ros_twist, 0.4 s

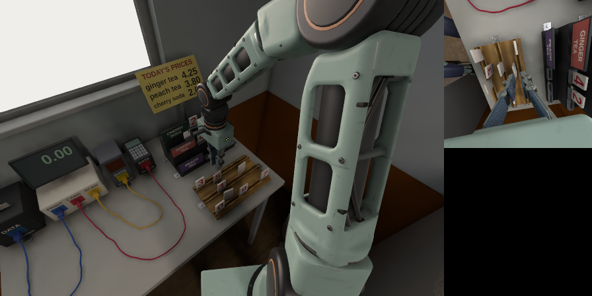R 435 108 105, 1 0 -100, 80 60 1, 16. Base. Head -5 48. Camera -2 128 665, 67 -6 -74, -9 -100 0

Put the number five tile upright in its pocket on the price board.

twist: {linear: {x: -0.019, y: -0.002, z: -0.033}, angular: {x: -0.01, y: -0.01, z: 0.02}}
gripper: {position: 0.016}
cmd_vel: {linear: {x: 0.000, y: 0.000}, angular: {z: 0.000}}
head: {pan: 0.00, tilt: 0.00}
